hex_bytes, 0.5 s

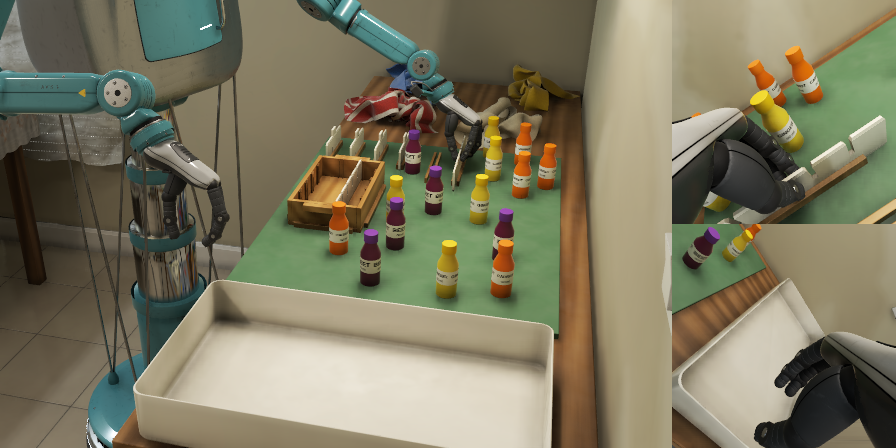R -212 559 1060, -7 97 -25, 96 0 -29, 42, tips 15 18 124, 21 75 126, 4 75 126. L 287 705 1721, -5 98 -20, -97 0 24, 3, tips 15 -36 125, 21 -53 126, 4 -54 126. Base. Camera 1560, 0 46 89, 100 0 0

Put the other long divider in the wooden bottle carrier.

8008008008008008008F380080080080080080080080080085981A69A800800800FFF8147407BF7F98757CF8008207E7800800800
